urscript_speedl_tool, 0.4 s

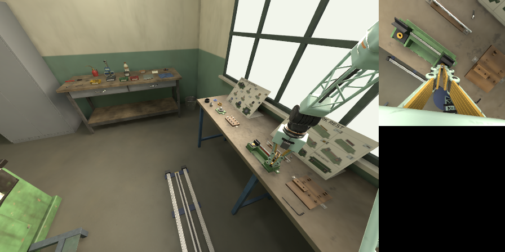R 506 650 459, 0 100 0, 73 0 -69, 7. Base. Camera 728, 0 63 78, 100 0 0

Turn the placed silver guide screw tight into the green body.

speedl(in_tool([0.007, -0.018, 0.000, 0.01, 0.00, 1.54]), a=5)
rq_move(255)
set_base([0.000, 0.000, 0.000])
